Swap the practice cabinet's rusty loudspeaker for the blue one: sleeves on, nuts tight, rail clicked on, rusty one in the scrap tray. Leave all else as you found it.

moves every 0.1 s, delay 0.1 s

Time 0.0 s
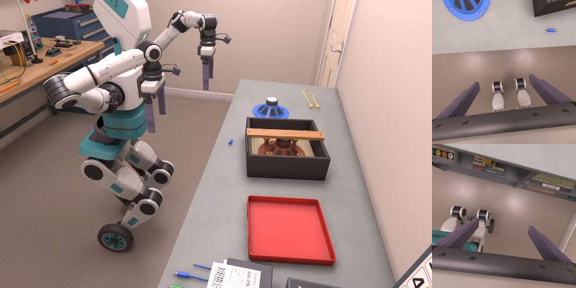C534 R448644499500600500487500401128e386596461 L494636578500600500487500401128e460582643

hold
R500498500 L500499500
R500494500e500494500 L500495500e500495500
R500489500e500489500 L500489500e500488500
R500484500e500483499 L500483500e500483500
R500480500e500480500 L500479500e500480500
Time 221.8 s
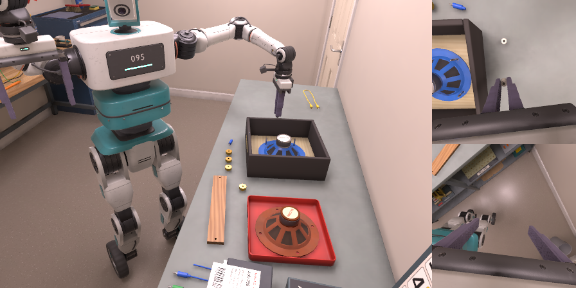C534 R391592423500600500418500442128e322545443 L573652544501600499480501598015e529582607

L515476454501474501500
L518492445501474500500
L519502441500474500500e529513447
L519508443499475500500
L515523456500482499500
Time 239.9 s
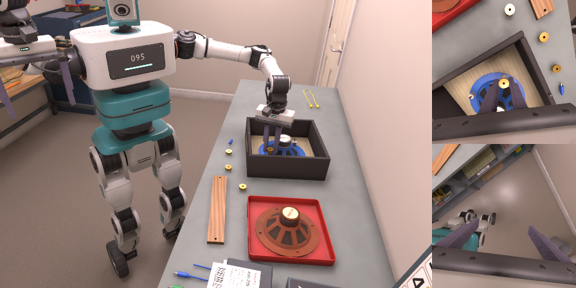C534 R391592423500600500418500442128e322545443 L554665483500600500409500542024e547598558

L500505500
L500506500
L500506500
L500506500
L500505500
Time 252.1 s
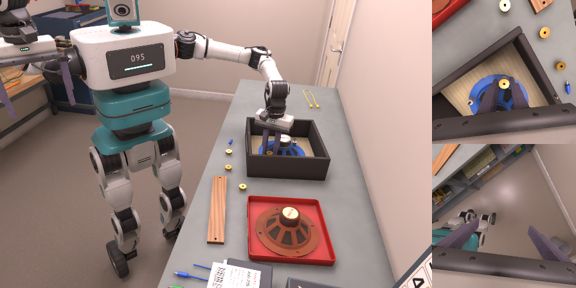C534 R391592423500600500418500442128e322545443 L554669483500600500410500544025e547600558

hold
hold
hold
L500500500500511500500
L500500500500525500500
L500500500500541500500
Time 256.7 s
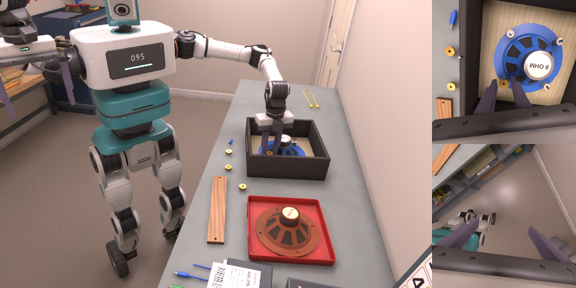C534 R391592423500600500418500442128e322545443 L554669483500600500590500544034e548598558

L500500500500441500500
L500500500500441500500
L500500500500440500500
L500500500500440500500e500500501
L500500500500441500500
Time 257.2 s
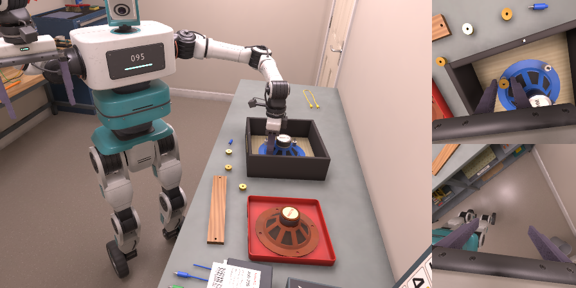C534 R391592423500600500418500442128e322545443 L554669483500600500489500599034e547599558

L500500500500441500500
L500501501500442500500
L500500500500448500500
L500500500500457500479
L500500500500472500500
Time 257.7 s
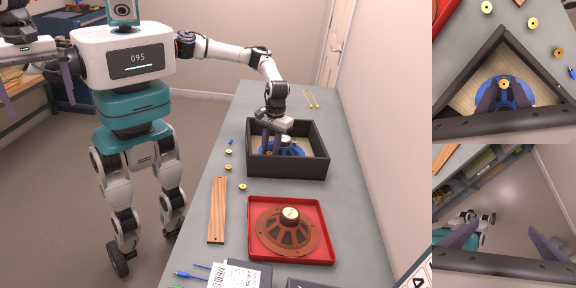C534 R391592423500600500418500442128e322545443 L554669483500600500416500554034e547600558

L500500500500486500500
L500500500500495500500
hold
hold
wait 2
L500500499500512500500e501495498
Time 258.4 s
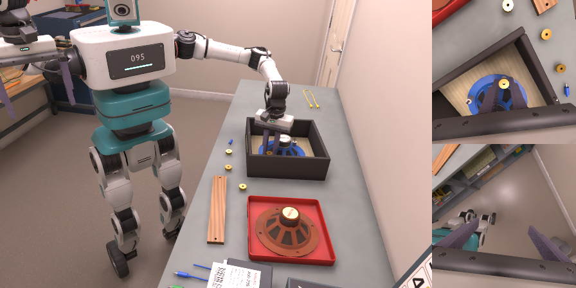C534 R391592423500600500418500442128e322545443 L554669483500600500410500543024e547600558

L500500499500525500500
L500500500500541500500
L500500500500553500500
L500500500500558500500
L500500500500559500500
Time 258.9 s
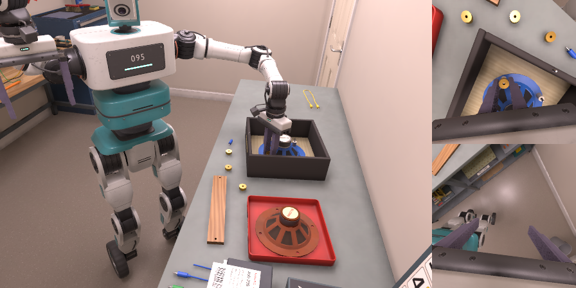C534 R391592423500600500418500442128e322545443 L554669483500600500478500598024e547599558

L500500500500560500500
L500500500500560500500
L500500500500559500500
L500500500500559500500
L500500501500560499500e501494499
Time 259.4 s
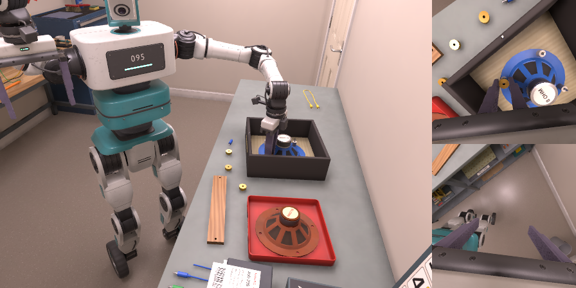C534 R391592423500600500418500442128e322545443 L554669483500600500571500570024e547598558

L500500501500560499500
L500500501500560500500
L500500501501560500500
L500500501501559500500
L501500501500559500500
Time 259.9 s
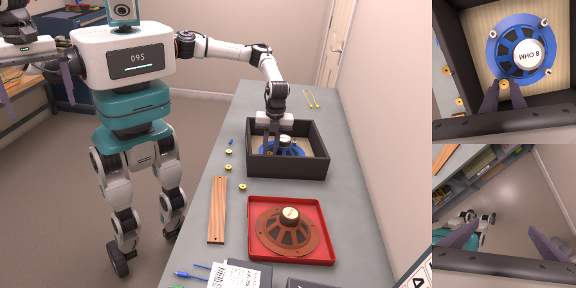C534 R391592423500600500418500442128e322545443 L554669483500600500594500467024e548597558

L501500501500560500500
L501500501500560499500
L501500501500559499500
L501500500500559499500
L501500500500560499500e501494498
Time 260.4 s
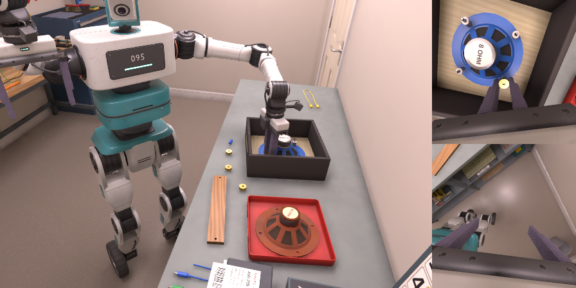C534 R391593423500600500418500442128e322545443 L554669483500600500500500400024e548596558

L501500500500560499500
L501500500500559500500
L501500500500557500500
L501500500500546500500
L501500500500532499510
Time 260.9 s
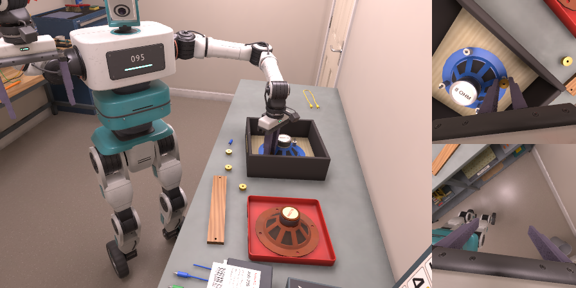C534 R391592423500600500418500442128e322546444 L554669483499600500420500440024e548595557

hold
L501500499500497500500
L501500499500472500500
L501500499499451500500
L499500500500442500500
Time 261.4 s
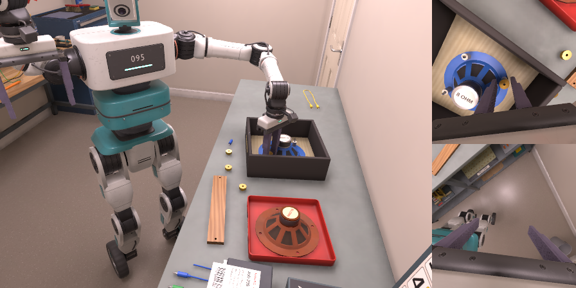C534 R391592423500600500418500442128e322546444 L554669483500600500438500422034e548595558

L499500500500441500500
L500500500500440500500
L500500501500440500500e500499501
L500500500500440500500
L500500500499441500500
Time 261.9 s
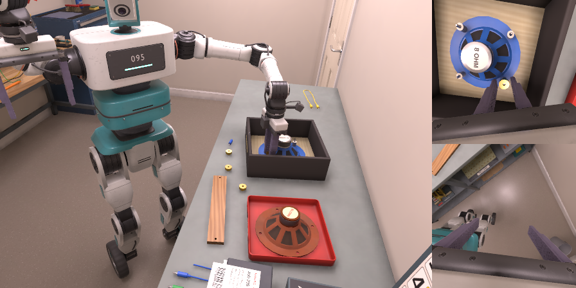C534 R391592423500600500418500442128e322545443 L554669483500600500544500410034e548596557

L500500500500441500500
L500500500500440500500
L500500500500440500500
L500500500499441500500e500499501
L500500500499441500500
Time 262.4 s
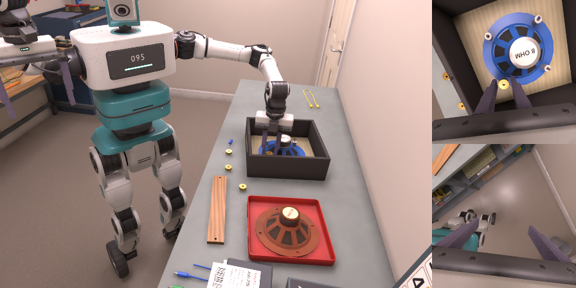C534 R391592423500600500418500442128e322545443 L554669483500600500600500500034e548597558

L500500500500440500500
L500500500500440500500
L500500500500441500500
L500500500500441500500
L500500500500440500500
